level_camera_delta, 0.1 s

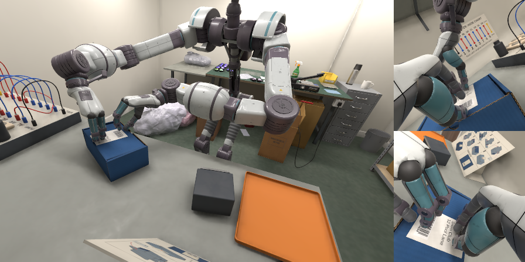R -328 381 557, 0 100 -2, 61 -1 -79, 8, tips 21 44 153, 29 71 155, 6 72 154. L -263 377 625, -42 82 -39, 59 58 56, 13, tips 22 -42 153, 30 -75 155, 6 -75 154. Base. Camera 491, 5 51 86, 100 -9 0

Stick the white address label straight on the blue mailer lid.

R499516500500500500499t501501500i501501500m500499500 L503496502500500499522t499522503i500501500 B500500500
